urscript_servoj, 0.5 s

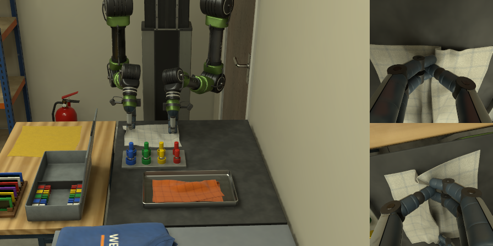R joints -13 -13 135 -11 -83 -166, 404 -167 864, -2 0 -100, -100 7 2, 0, tips 0 -3 140, 12 6 144, -12 3 145. L joints -39 -5 123 -22 -85 -148, 404 15 843, -1 0 -100, 100 -4 -1, 0, tips 0 -2 142, 12 -1 145, -12 0 145. Torso joints 577. Base. Camera 2284 -63 1868, -88 6 -46, 6 100 2
servoj([-0.2269, -0.2347, 2.3475, -0.1852, -1.4520, -2.8903]) # right
rq_move(255) # right
set_thumb([0.000, -0.003, 0.140]) # right
set_index([0.012, 0.006, 0.144]) # right
set_middle([-0.012, 0.003, 0.145]) # right
servoj([-0.6754, -0.0843, 2.1407, -0.3908, -1.4821, -2.5876]) # left
rq_move(255) # left
set_thumb([0.000, -0.002, 0.142]) # left
set_index([0.012, -0.001, 0.145]) # left
set_middle([-0.012, 0.000, 0.145]) # left
set_torso([0.577])
set_base([0.000, 0.000, 0.0000])

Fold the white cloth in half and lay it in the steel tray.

servoj([-0.2269, -0.2349, 2.3469, -0.1854, -1.4512, -2.8902]) # right
set_thumb([0.000, 0.014, 0.131]) # right
set_index([0.012, -0.010, 0.135]) # right
set_middle([-0.012, -0.015, 0.135]) # right
servoj([-0.6735, -0.0744, 2.1525, -0.3888, -1.5010, -2.5974]) # left
rq_move(171) # left
set_thumb([0.000, 0.030, 0.146]) # left
set_index([0.012, -0.028, 0.146]) # left
set_middle([-0.012, -0.029, 0.146]) # left
